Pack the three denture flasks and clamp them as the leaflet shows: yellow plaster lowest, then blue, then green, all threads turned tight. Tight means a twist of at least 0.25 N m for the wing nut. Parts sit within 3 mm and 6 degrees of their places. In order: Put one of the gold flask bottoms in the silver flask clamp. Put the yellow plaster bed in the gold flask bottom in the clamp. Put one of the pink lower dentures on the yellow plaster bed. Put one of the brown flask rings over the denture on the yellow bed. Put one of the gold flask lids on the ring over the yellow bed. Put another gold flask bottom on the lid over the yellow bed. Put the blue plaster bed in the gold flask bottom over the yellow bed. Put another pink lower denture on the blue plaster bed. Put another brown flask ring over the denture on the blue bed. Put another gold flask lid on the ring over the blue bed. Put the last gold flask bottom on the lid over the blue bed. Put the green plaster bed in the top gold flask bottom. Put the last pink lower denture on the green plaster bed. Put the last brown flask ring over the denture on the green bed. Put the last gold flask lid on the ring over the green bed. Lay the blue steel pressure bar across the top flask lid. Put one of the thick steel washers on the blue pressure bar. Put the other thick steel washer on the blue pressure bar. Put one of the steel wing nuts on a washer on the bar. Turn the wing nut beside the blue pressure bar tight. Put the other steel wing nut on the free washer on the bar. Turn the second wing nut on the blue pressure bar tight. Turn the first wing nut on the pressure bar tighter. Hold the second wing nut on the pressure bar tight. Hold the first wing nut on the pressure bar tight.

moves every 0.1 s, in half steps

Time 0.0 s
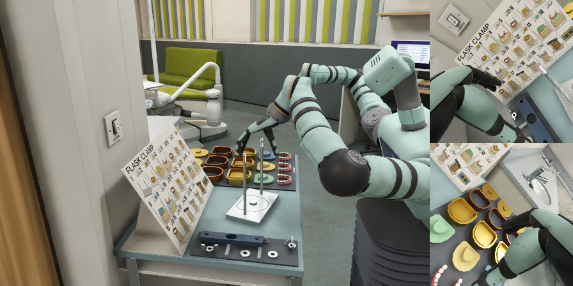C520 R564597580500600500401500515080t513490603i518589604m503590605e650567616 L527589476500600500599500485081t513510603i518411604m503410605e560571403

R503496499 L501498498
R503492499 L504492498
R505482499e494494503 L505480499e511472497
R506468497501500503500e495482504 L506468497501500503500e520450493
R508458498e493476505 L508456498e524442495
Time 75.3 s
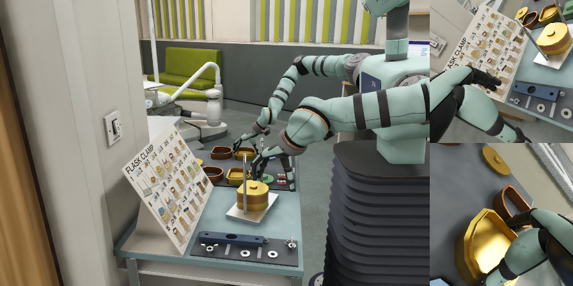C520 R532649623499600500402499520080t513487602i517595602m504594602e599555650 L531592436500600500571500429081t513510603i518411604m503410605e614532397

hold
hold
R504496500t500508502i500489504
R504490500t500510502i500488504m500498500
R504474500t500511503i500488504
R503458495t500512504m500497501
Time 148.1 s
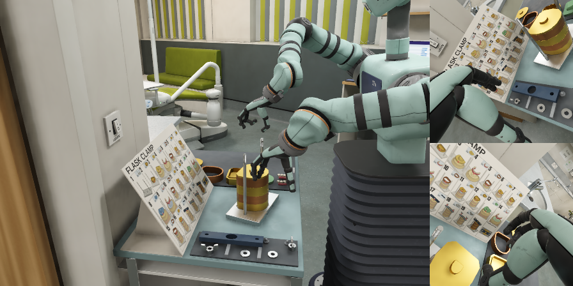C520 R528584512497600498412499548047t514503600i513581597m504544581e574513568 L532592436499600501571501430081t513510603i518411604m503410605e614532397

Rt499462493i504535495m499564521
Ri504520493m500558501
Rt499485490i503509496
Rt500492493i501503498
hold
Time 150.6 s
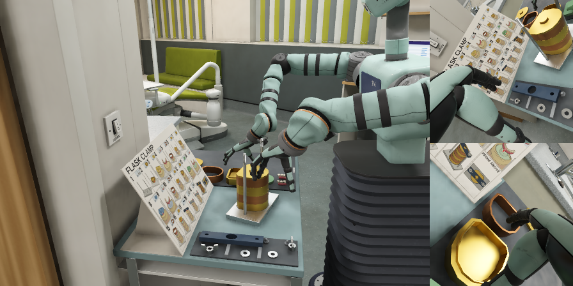C520 R520639565500600500402500520080t513478597i518601597m503601598e568547613 L531592436499600501571501430081t513510603i518411604m503410605e615531397

R502500501
hold
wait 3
R500496500
hold
hold
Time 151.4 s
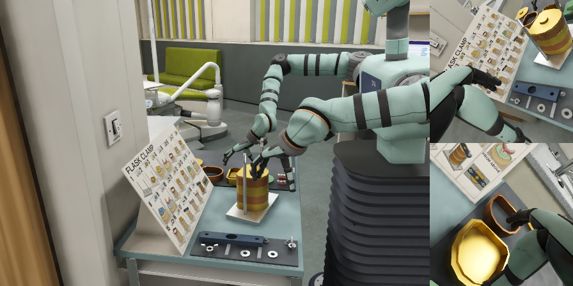C520 R520639565500600500402500521080t513478597i518601597m503601598e568548613 L531592436499600501571501430081t513510603i518411604m503410605e615531397

hold
R503508502
R503522502
R501532503
R501536503
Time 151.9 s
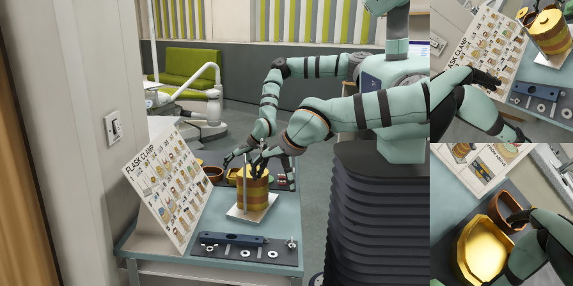C520 R520645565500600500402500521080t513478597i518601597m503601598e568552612 L531592436499600501571501430081t513510603i518411604m503410605e615531397

R503530502
R503520502
R502510501
R502500501
hold
Rt500502501i500496502m500498502
Rt500505503i500494504m500495504
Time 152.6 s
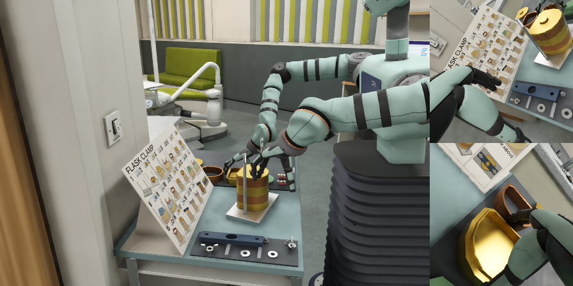C520 R520649565500600500402500521080t513478597i518600598m503601599e568556611 L531592436499600501571501430081t513510603i518411604m503410605e615531397

hold
Ri500495503m500494503
Rt500502501i500500499m500494503
Rm500499500
Rt500501501i500501499
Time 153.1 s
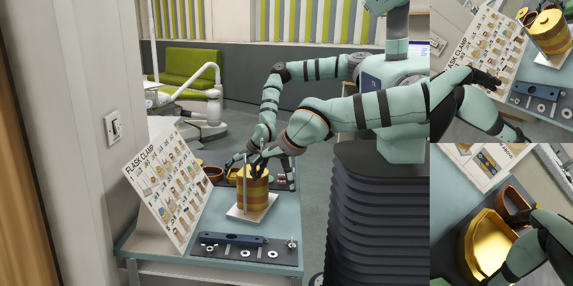C520 R520649565500600500402500521080t513484600i518597600m503596603e568556611 L531592436499600501571501430081t513510603i518411604m503410605e615531397

Rt500503502
Rt500503502i500501500
Rt500506503
Rt500507503
Rt500506502
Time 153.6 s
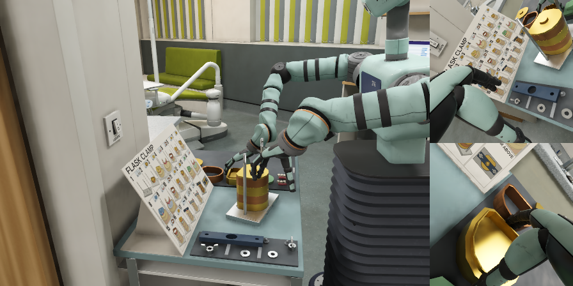C520 R520649565500600500402500521080t513488603i518598599m503597602e568556611 L531592436499600501571501430081t513510603i518411604m503410605e615531397

Rt500505502i500495502m500497501
Rt500518504i500487505m500492502
Rt501532503i500480506m500487502
Rt501537502i499478505m500486502
Rm500486502
hold
Rt501534502
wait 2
R501494503
R501488503
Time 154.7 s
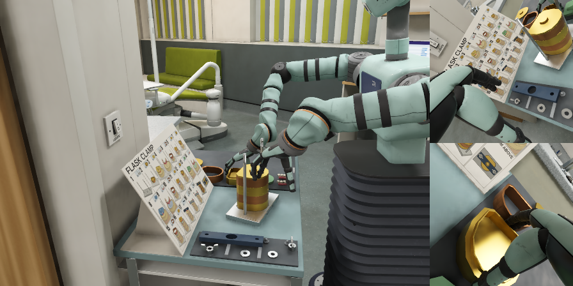C520 R520649565500600500402500520080t513492604i517595600m503596602e568556612 L531592436499600501571501430081t513510603i518411604m503410605e615532397

R502472501e498476499
R503452499
R502424497500504500500
R501404491500506500500
R492398482500510500500e500434488
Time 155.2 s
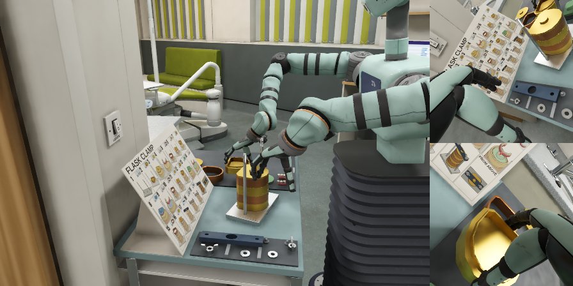C520 R520634564500600500403500523080t513492604i517595600m503596602e568545613 L531592436499600501571501430081t513510603i518411604m503410605e615531397

R483400469500512500500e496436470
R478412450500512500500e491450451
R478426430500512500500e488462433
R483436417500512500500e487472419
R489444411500512500500e490478413
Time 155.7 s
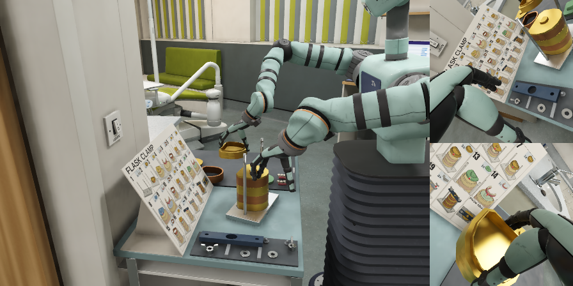C520 R514613548500600500406500534080t513492604i517595600m503596602e566531599 L531592436499600501571501430081t513510603i518411604m503410605e615531397

R498452407499512502500
R508460405501512503500t499534502i500479505m501485502
R526470407501512503500
R546486411499510502500
R558502423499508502500
